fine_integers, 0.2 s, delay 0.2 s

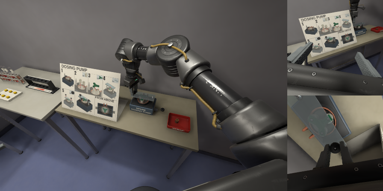R 656 -88 988, 0 0 -100, -64 77 0, 25. L 446 467 1083, 63 -76 -15, -76 -56 -34, 110. Head -14 44. Camera 129 -20 1468, 70 -17 -70, -24 -97 0
65558,-8754,98832,10613,-29549,-31,2461,44602,46718,108350,17631,-12426,17833,11000,-2433,7694

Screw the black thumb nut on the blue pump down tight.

65681,-8632,98811,-2959,-31265,-37,1327,44635,46780,108298,17646,-12405,17835,11000,-2431,7694
